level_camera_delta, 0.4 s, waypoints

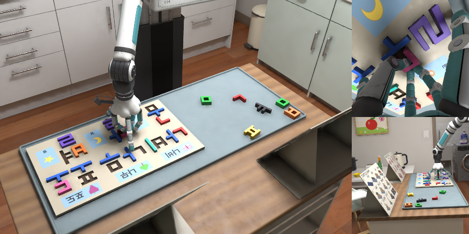R -161 864 954, 0 100 0, 86 0 51, 10, tips 0 -11 147, 103 -33 137, 8 11 147, -8 12 147, -104 -34 137. Base. Camera 1698, 1 65 76, 100 -1 0

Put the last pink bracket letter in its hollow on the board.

R500501500500500500501t500499500i500500500m500501500r500501500l500500500 B500500500
